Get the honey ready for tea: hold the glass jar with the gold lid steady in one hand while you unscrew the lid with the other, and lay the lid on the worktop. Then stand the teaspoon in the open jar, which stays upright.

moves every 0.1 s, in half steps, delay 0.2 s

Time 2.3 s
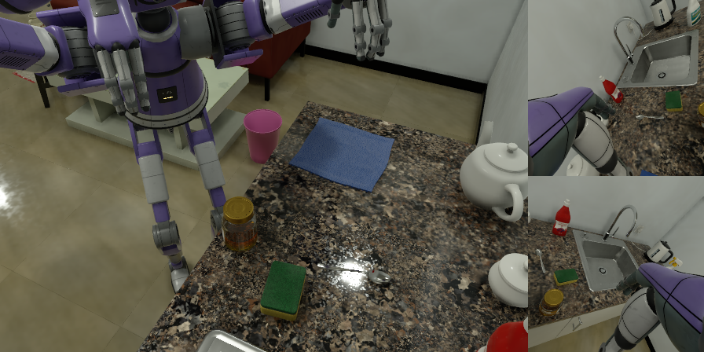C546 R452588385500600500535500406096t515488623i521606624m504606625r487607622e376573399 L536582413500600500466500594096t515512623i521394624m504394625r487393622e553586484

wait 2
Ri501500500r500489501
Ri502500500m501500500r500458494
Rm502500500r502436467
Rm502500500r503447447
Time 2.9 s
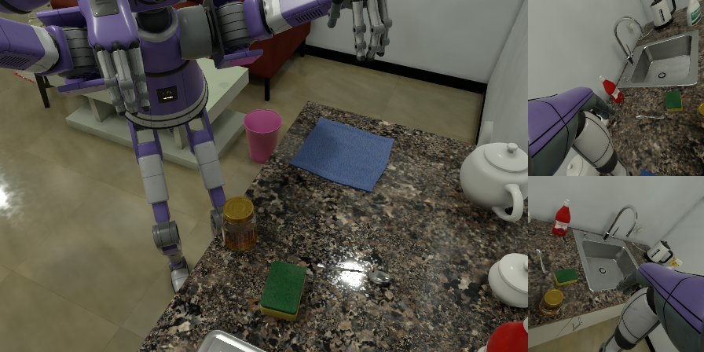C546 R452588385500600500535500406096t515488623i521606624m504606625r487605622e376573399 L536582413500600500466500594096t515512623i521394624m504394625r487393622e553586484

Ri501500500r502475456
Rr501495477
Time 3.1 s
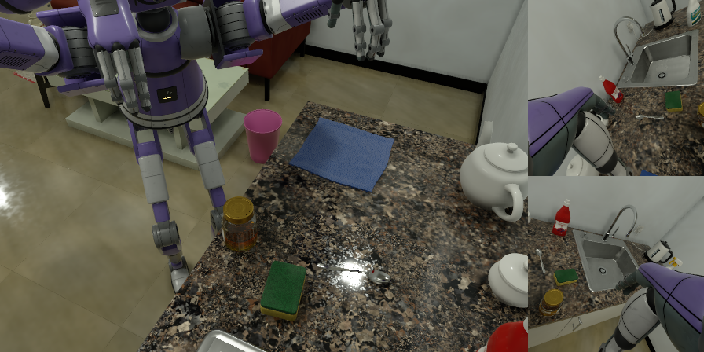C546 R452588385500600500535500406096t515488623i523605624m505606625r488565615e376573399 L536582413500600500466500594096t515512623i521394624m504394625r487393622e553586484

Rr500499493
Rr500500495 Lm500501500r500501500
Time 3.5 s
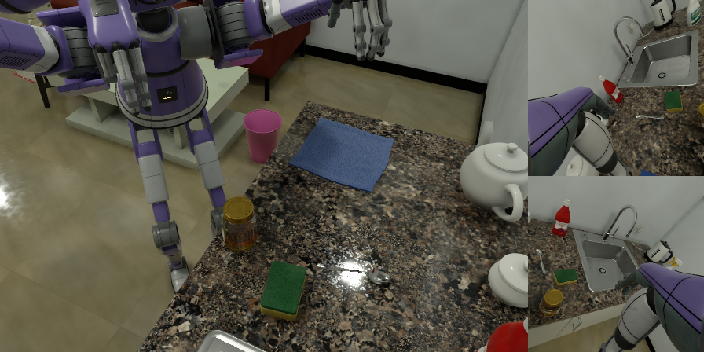C546 R452588385500600500535500406096t515488623i524605624m506606625r490539570e376573399 L536582413500600500466500594096t515512623i521394624m504394625r487393622e553586484

L481564481489494530500i500505501m500505500r500505500
L476580476485494537500t500494501i500503500m500501500r500503500
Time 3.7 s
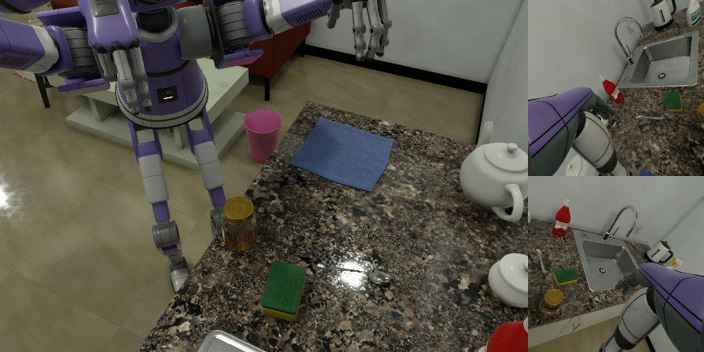C546 R452588385500600500535500406096t515488623i524605624m506606625r490540567e376573399 L536583412498600499465500594096t515511623i521395625m504395625r488395622e553587484

L474592473482492543500t500483503i500509502m500504501
L470600471480490546500t500494501i500502500m500502500
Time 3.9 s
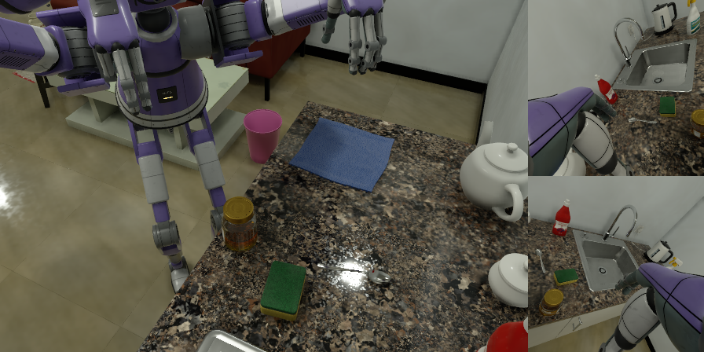C546 R452588385500600500535500406096t515488623i524605624m506606625r490540566e376573399 L533590410488599495463500593094t515508624i521400625m504399625r488398622e556592486

L470604471478490547500t500502499i500499500
L468606470477490549500t500508498
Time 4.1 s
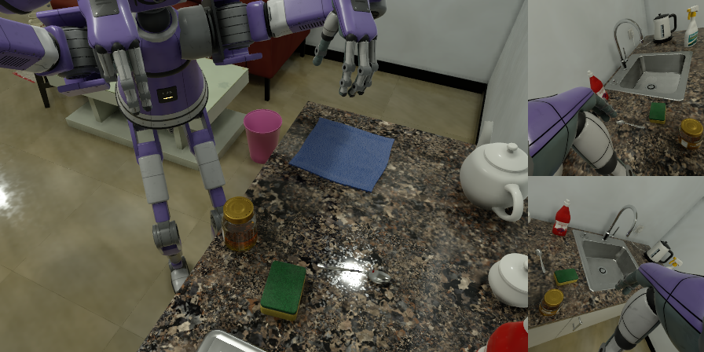C546 R452588385500600500535500406096t515488623i524605624m506606625r490540566e376574399 L530600407473596488461500592087t515503625i521402626m504400625r488400622e558599490

L468606470475490548500
L467606469476490546500
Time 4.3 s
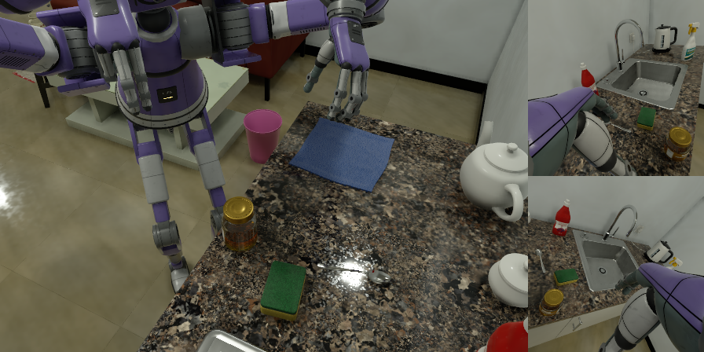C546 R452588385500600500535500406096t515488623i524605624m506606625r490540566e376574399 L526610403458589480457500590082t515500626i521404626m504402625r488400622e560606496

L468602470475490543500
L470602471475490543500
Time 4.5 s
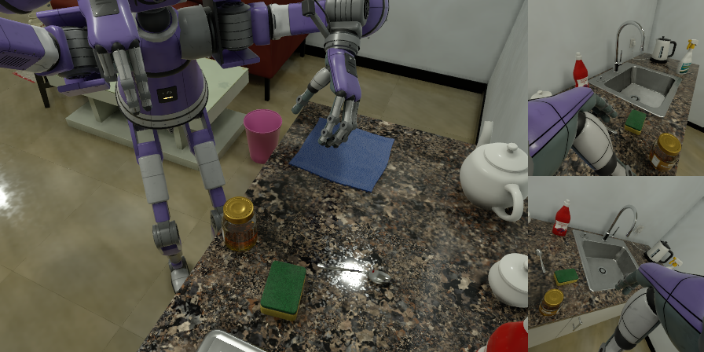C546 R452588385500600500535500406096t515488623i524605624m506606625r490540566e376573399 L521624399442575469453500588088t515505624i521401626m504401625r488400622e560614505

L473594474477492540500
L477576479480492530500
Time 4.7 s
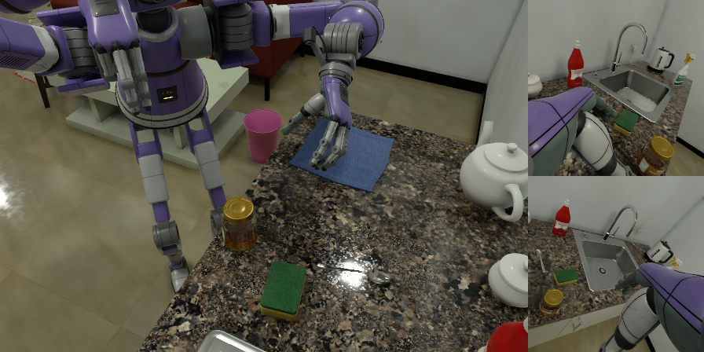C546 R452588385500600500535500406096t515488623i524605624m506606625r490540566e376573399 L518631396434566463451500587089t515505624i521401626m504401625r488400622e560616506

L479560484483494523500
L481550488487496520500
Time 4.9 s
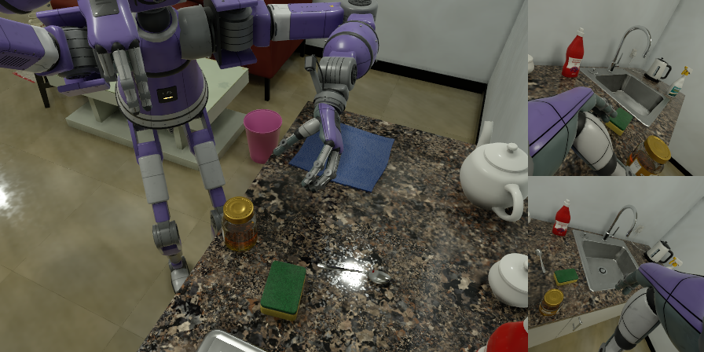C546 R452588385500600500535500406096t515488623i524605624m506606625r490540566e376573399 L514643392426549454447500585089t515505624i521401626m504401625r488400622e560620507

L487538491492498516500
L494518495495498509500
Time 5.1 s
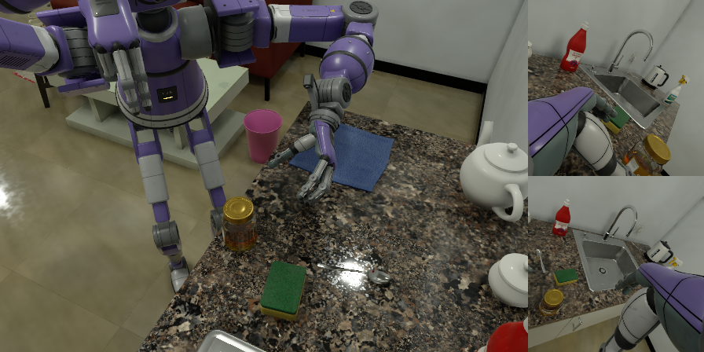C546 R452588385500600500535500406096t515488623i524605624m506606625r490540566e376573399 L512648391423540450446501584089t515505624i521401626m504401625r488400622e560623505

hold
L502500501
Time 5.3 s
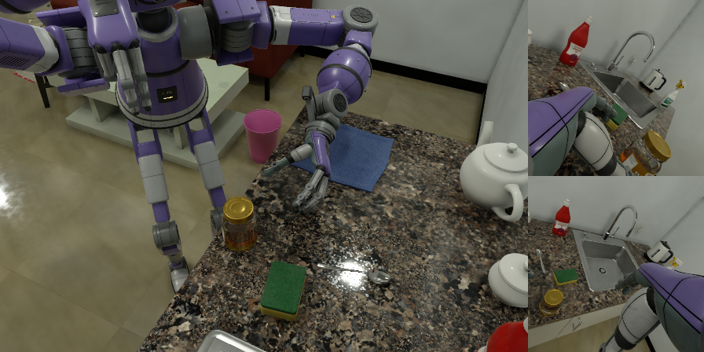C546 R452588385500600500535500406096t515488623i524605624m506606625r490540566e376573399 L510651390421535449446500584089t515505624i521401626m504401625r488400622e560625505

hold
hold
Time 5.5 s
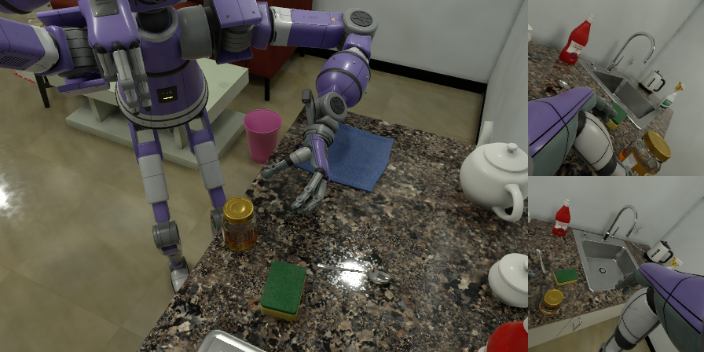C546 R452588385500600500535500406096t515488623i524605624m506606625r490540566e376573399 L510652390421534448445500584089t515505624i521401626m504401625r488400622e560626504

L477510483
L454522467
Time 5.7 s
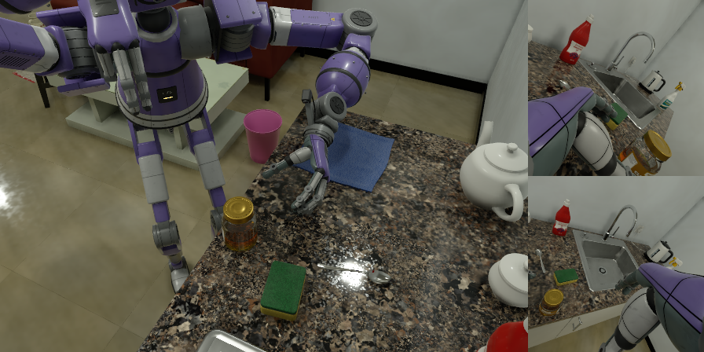C546 R452588385500600500535500406096t515488623i524605624m506606625r490540566e376573399 L510652390421534448445500584089t515505624i521401626m504401625r488400622e560626505

L441528458e496546439
L443528459
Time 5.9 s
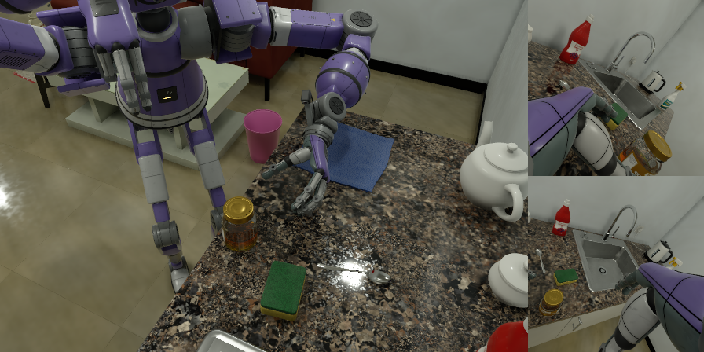C546 R452588386500600500535500406096t515488623i524605624m506606625r490540566e376573399 L507653388421534448445500584089t515505624i521401626m504401625r488400622e559631500

L441526462
L446526465
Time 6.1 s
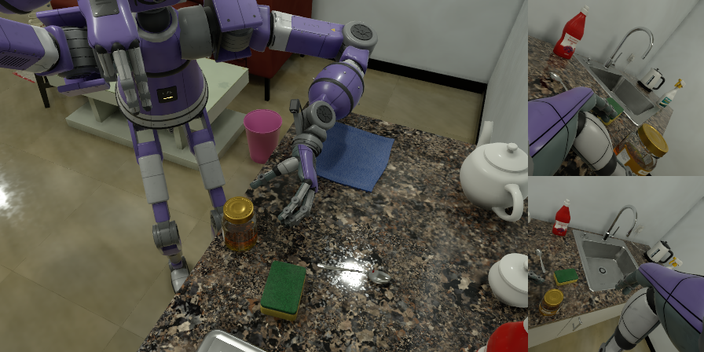C546 R452588385500600500535500406096t515488623i524605624m506606625r490540566e376573399 L502656384421534448445500584089t515505624i521401626m504401625r488400622e559633496

L455522470
L466516478
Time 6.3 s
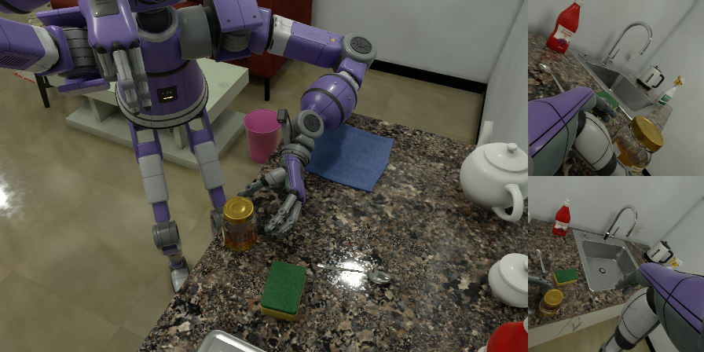C546 R452588385500600500535500406096t515488623i524605624m506606625r490540566e376573399 L496659380421534448445500584089t515505624i521401626m504401625r488400622e558638490

L481508488
hold
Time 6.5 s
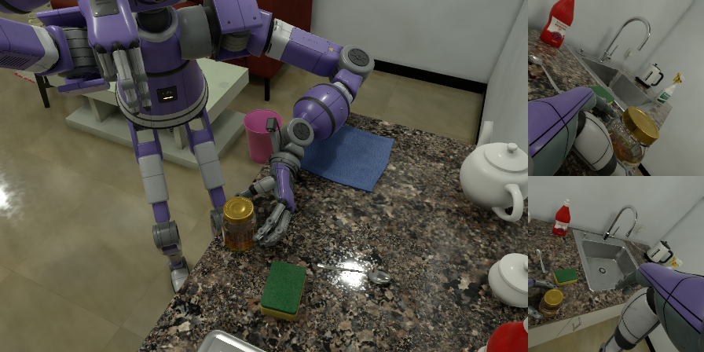C546 R452588385500600500535500406096t515488623i524605624m506606625r490540566e376573399 L491661377421534448445500584089t515505624i521401626m504401625r488400622e556643485

L500500500
hold
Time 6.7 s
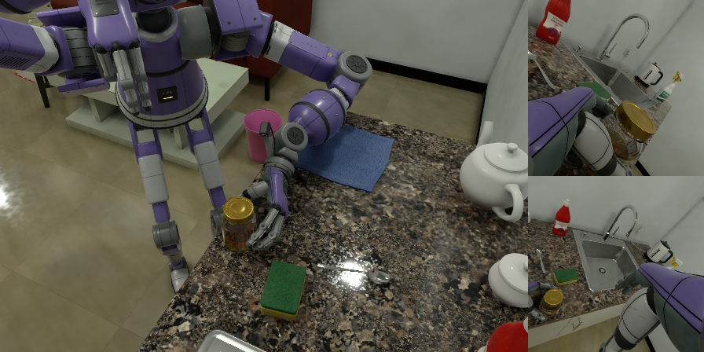C546 R452588385500600500535500406096t515488623i524605624m506606625r490540566e376573399 L489662375421534448445500584089t515505624i521401626m504401625r488400622e554645482

Lt500496500i500501500m500503500r500503500
Lt500494500i500504500m500505500r500505500
Lm500505500r500505500
Lt500495500i500503500m500505500r500505500
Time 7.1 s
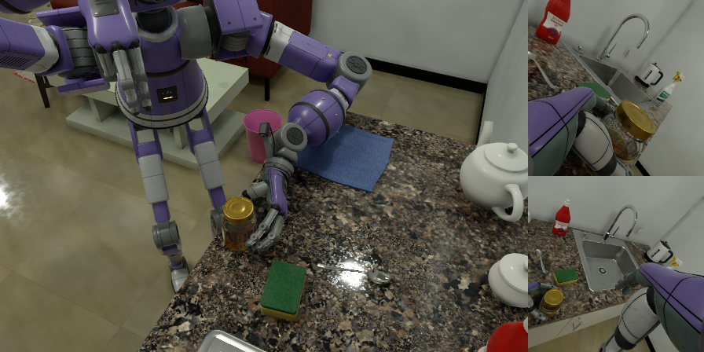C546 R452588385500600500535500406096t515488623i524605624m506606625r490540566e376573399 L489662375421534448445500584086t515503624i521402626m504403625r488402622e554645482

Lt500494500i500503500m500505500r500505500
Li500503500m500505500r500505500
